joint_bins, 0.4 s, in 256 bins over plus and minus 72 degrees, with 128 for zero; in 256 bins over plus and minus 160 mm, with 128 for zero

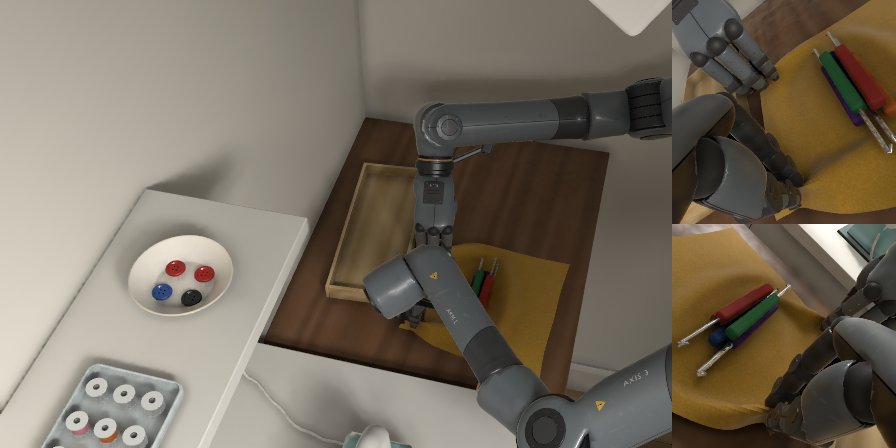R joints 30 32 -26 81 76 -85 -74, 554 -167 31, -1 0 -100, -15 99 0, 0, tips 16 41 124, 24 52 125, 6 51 125, -13 47 121. L joints 42 29 -53 84 72 -57 -38, 560 -7 29, 0 0 -100, -13 99 0, 0, tips 16 -40 124, 24 -51 125, 6 -50 125, -13 -47 121. Torso joints 711. Base. Camera 289 951 1275, 27 -65 -71, -95 -31 -8

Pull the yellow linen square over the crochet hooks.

120 131 131 141 124 133 144 0 128 128 128 128 128 128 128 128 128 128 128 128 131 129 129 129 136 121 117 0 128 128 128 128 128 128 128 128 128 128 128 128 128 128 128 128
